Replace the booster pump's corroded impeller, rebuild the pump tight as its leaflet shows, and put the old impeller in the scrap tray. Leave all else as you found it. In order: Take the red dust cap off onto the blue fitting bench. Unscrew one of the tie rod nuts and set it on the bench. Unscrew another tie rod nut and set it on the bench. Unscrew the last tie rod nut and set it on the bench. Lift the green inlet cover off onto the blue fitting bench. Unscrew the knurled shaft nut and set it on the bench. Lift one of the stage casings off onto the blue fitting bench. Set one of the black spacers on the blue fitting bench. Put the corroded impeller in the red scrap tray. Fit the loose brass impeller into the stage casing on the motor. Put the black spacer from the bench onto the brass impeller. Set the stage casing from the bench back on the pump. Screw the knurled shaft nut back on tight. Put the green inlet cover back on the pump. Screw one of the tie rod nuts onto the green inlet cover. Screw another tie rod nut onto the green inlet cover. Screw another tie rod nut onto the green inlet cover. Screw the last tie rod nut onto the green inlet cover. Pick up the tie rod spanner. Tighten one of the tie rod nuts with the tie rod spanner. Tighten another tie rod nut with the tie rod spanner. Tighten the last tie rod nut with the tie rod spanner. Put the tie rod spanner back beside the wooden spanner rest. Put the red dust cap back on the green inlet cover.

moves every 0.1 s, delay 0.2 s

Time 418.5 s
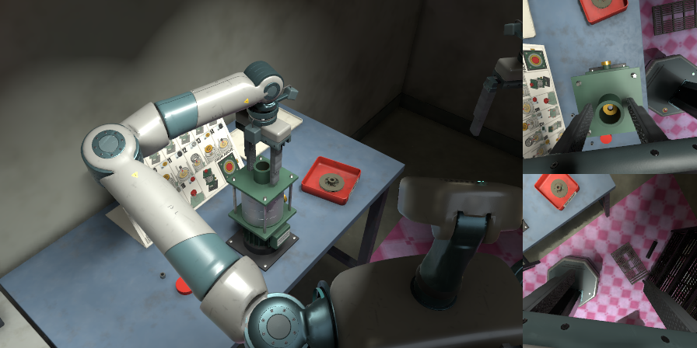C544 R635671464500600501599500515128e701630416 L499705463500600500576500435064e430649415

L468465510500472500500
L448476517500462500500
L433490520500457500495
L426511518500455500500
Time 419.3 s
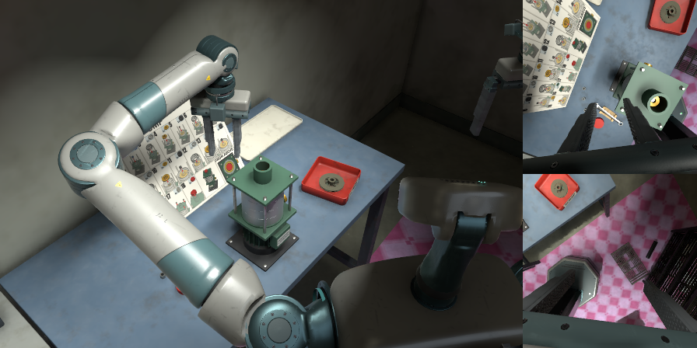C544 R635671464500600501599500515128e701630416 L471700471501600500600499499051e421650404

L460577485501455500491e473534472
L464579483501455500500
L466581482500455500492
L466581482500455500500
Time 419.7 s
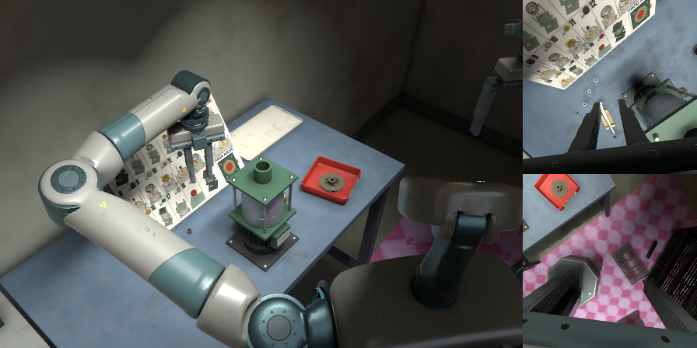C544 R635671464500600501599500515128e701630416 L457722468500600500590500545033e413659395

L467581482500455500500
L469580483500455500500e486533480
L472578484500455500500e489529483
L480569488501458500500e493523489
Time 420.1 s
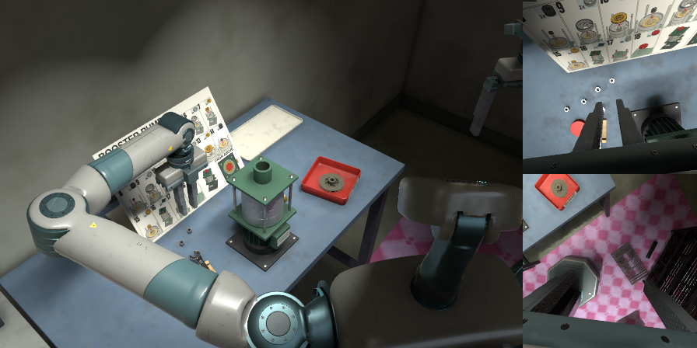C544 R635671464500600501599500515128e701630416 L446749462500600500555500584025e407671388

L487558492501462500500
L494539495501473500500
hold
hold
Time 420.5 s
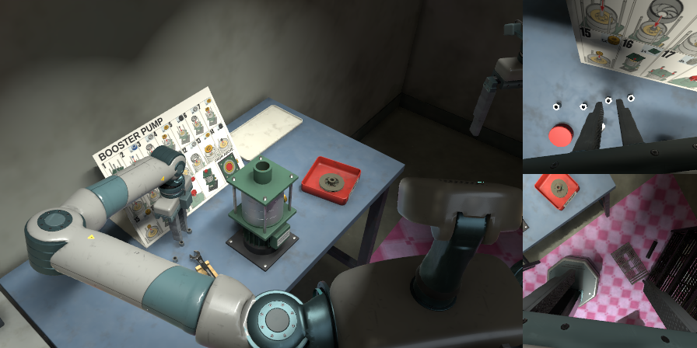C544 R635671464500600501599500515128e701630416 L442765460500600500523500597025e405677386

hold
hold
hold
L501507500500501500500
L502513500
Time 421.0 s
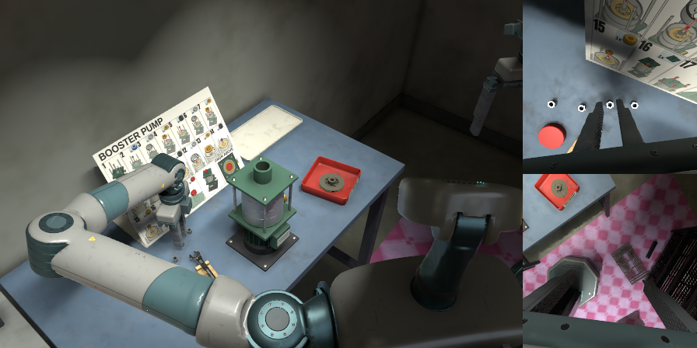C544 R635671464500600501599500515128e701630416 L442767459500600501517499599025e405678386

L502515500
L501513500500501500500
L500509499
L500506499
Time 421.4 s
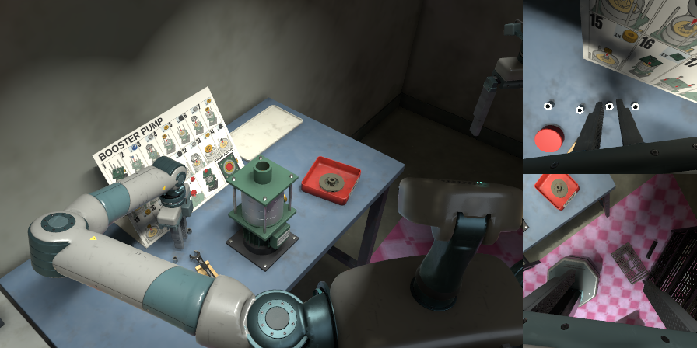C544 R635671464500600501599500515128e701630416 L442771460500600500518500598025e406679387

hold
hold
hold
L500500499500500500475
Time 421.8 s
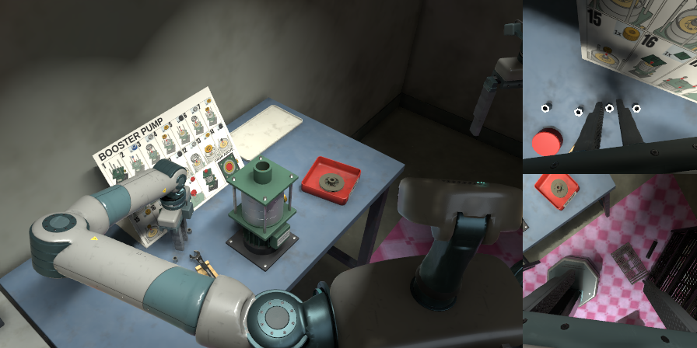C544 R635671464500600501599500515128e701630416 L442772460500600500518499598025e406680387

hold
hold
hold
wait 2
L502486500
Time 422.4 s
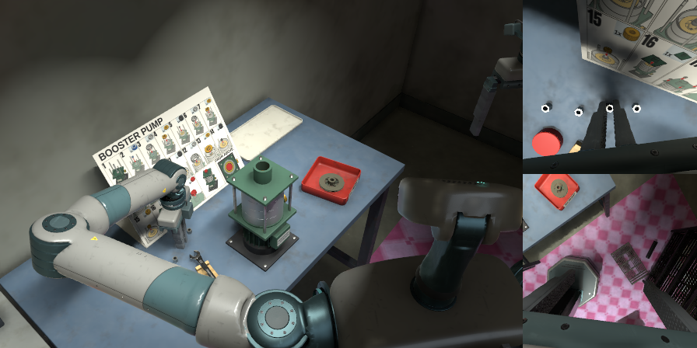C544 R635671464500600501599500515128e701630416 L442772459500600500518500598012e406680387

L503471501500499500500
L510451503500498500500
L517437505500497500500e504473504
L524429507
L529424509500497500500
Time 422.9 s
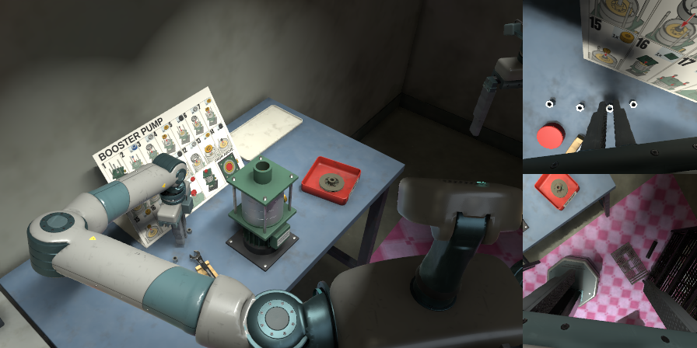C544 R635671464500600501599500515128e701630416 L443763460500600501517499599012e406676386

L531424510499497500500
L531423510499497500500
L532423510499497500500e518462521
L532423510500497500500e520460520
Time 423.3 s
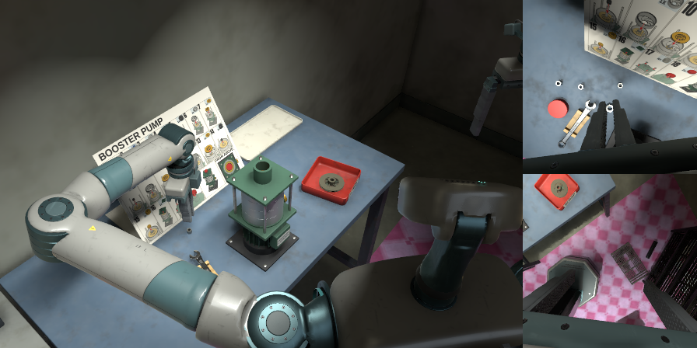C544 R635671464500600501599500515128e701630416 L453738464500600501514499599012e409666391

L534424511500497500500
L536426512500497500500
L542431514
L549437517500497500500
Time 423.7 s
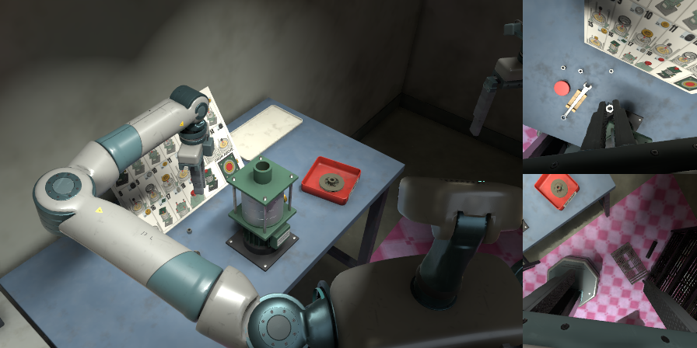C544 R635671464500600501599500515128e701630416 L461718467500600501511499599012e415654397

L559451520500497500500
L567466524500497500500e547468541
L570485525500497500500
L568501525500497500500
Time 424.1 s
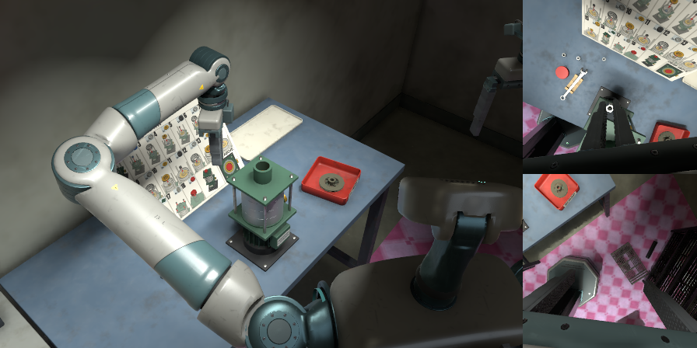C544 R635671464500600501599500515128e701630416 L476699472500600500508500600012e426644407

L553518519
L535528512500498500500
L517525506501498499500
hold
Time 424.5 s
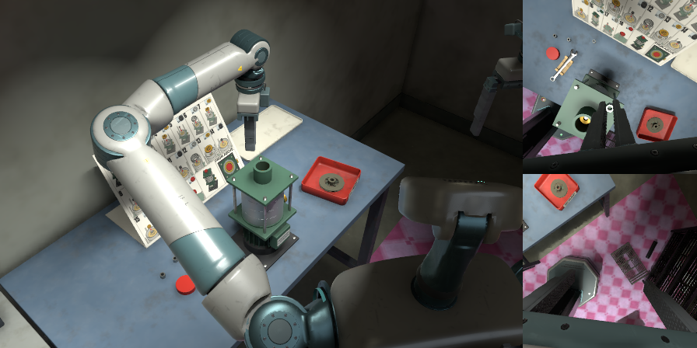C544 R635671464500600501599500515128e701630416 L496700480499600500505500600012e438641419

hold
hold
hold
L500506499
